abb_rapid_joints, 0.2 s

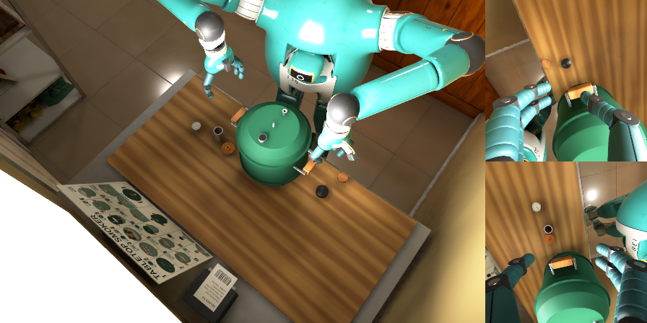R joints 136 85 -97 122 127 -88 -89, 331 -214 1148, -3 5 -100, -87 50 5, 94, tips 0 -58 145, 12 53 146, -12 54 147. L joints 136 59 -109 94 -53 81 10, 460 143 1125, -1 0 -100, 75 -66 0, 44, tips 0 30 145, 12 -31 146, -12 -31 147. Torso joints 473. Base. Camera 959 131 2087, -38 -20 -90, -34 94 -6
T_ROB_R: MoveAbsJ [136.3,84.7,-96.7,121.7,127.3,-88.5,-88.8], vmax, fine, tool0;
T_ROB_R: g_MoveTo 94.2;
T_ROB_R: Set_thumb [0.0,-57.7,145.4];
T_ROB_R: Set_index [11.5,53.5,146.5];
T_ROB_R: Set_middle [-11.5,53.7,146.5];
T_ROB_L: MoveAbsJ [135.9,58.6,-108.7,94.2,-53.0,81.0,10.4], vmax, fine, tool0;
T_ROB_L: g_MoveTo 44.0;
T_ROB_L: Set_thumb [0.0,30.4,145.4];
T_ROB_L: Set_index [11.5,-30.8,146.3];
T_ROB_L: Set_middle [-11.5,-30.5,146.5];
Set_torso [473.2];
Set_base [0.0,0.0,0.0];

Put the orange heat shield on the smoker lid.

T_ROB_R: MoveAbsJ [131.8,86.4,-96.7,114.1,124.0,-91.0,-104.0], vmax, fine, tool0;
T_ROB_R: g_MoveTo 77.6;
T_ROB_R: Set_thumb [0.0,-50.7,145.4];
T_ROB_R: Set_index [11.5,41.5,142.5];
T_ROB_R: Set_middle [-11.5,41.7,143.5];
T_ROB_L: MoveAbsJ [135.1,63.9,-112.5,103.0,-55.5,75.5,21.2], vmax, fine, tool0;
T_ROB_L: g_MoveTo 46.5;
T_ROB_L: Set_thumb [0.0,33.3,145.4];
T_ROB_L: Set_index [11.5,-31.2,146.4];
T_ROB_L: Set_middle [-11.5,-31.4,146.5];
Set_torso [474.4];
Set_base [0.1,0.1,0.0];
